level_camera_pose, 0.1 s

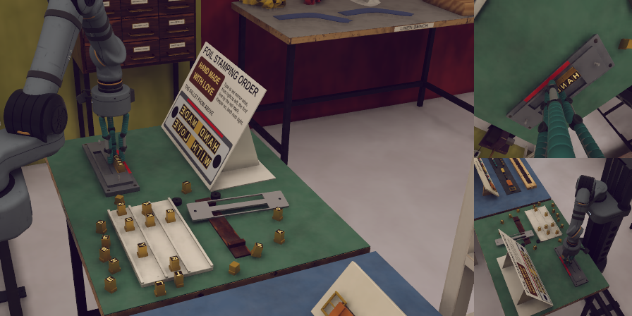R -315 825 1559, 0 100 0, 40 0 -92, 21. Base. Camera 853, 1 47 88, 100 -2 0
R421706640500600500540500408021 B500500500

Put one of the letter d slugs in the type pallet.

R421707640500600499540499408036
